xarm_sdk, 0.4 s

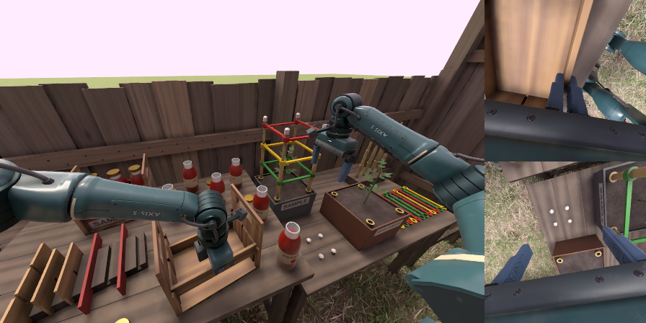R 460 -459 264, -1 0 -100, 100 0 -1, 110. L 358 -47 106, 0 0 -100, -99 -16 0, 7. Base. Camera 115 -30 563, 82 -29 -50, -33 -94 0
right.set_servo_cartesian([459.7, -459.1, 263.7, -179.5, -0.1, 90.3])
right.set_gripper_position(850)
left.set_servo_cartesian([358.2, -47.1, 106.2, -179.9, -0.2, -80.7])
left.set_gripper_position(55)
base.move(0.0, 0.0, 0.0)

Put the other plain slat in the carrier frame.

right.set_servo_cartesian([459.8, -458.7, 263.6, -179.5, -0.1, 90.3])
left.set_servo_cartesian([357.7, -45.9, 55.9, -179.9, -0.1, -80.7])
left.set_gripper_position(0)
base.move(-0.2, 0.1, 0.0)
